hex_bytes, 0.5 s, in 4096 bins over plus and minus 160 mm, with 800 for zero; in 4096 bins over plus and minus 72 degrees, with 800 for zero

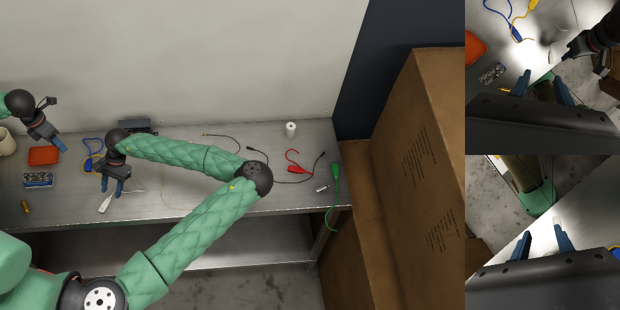R -409 1506 785, -21 85 -49, -92 0 40, 46. L -565 1345 876, 32 94 -11, 70 -31 -64, 46. Camera 1624, 1 85 53, 100 -2 0

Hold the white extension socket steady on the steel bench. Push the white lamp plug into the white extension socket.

7AB6E36DD800800800945804804802800800800946
